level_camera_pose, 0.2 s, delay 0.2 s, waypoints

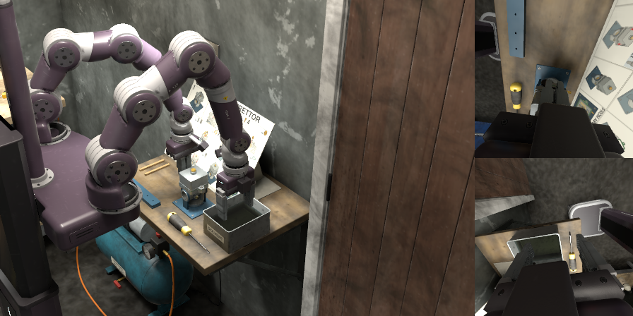R -1 1075 1381, 1 100 0, -77 1 -64, 82. L -164 1149 1662, 1 100 0, 78 -1 63, 8. Base. Camera 1255, 0 55 83, 100 0 0
R500769595501600500423501436082 L459787665501600500578499563008 B500500500

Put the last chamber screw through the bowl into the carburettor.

R501769594 L459787665501600500578499563015 B500500501
